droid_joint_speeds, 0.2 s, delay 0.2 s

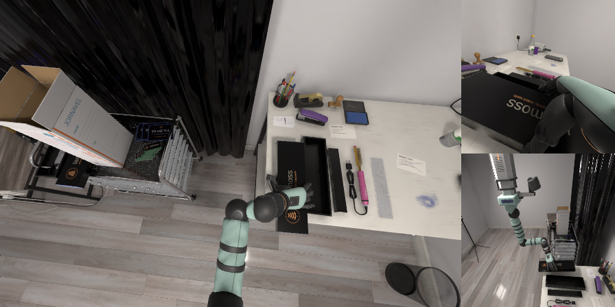R joints 2 1 108 75 -47 12, 414 -219 96, 46 -10 -88, 2 -99 12, 96, tips 12 -15 121, 27 115 120, 5 107 125, -16 109 121, -44 122 85. Torso joints 498. Base. Camera 256 6 798, 36 4 -93, 11 -99 0

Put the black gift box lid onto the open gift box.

[0.32, -0.56, 0.49, -0.32, -0.07, 0.06, 0.00, 0.000, 0.000, 0.000, 0.000, 0.000, 0.000, 0.000, 0.000, 0.000, 0.000, 0.000, 0.000, 0.000, 0.000, 0.000, 0.000, 0.000, 0.000, 0.00]
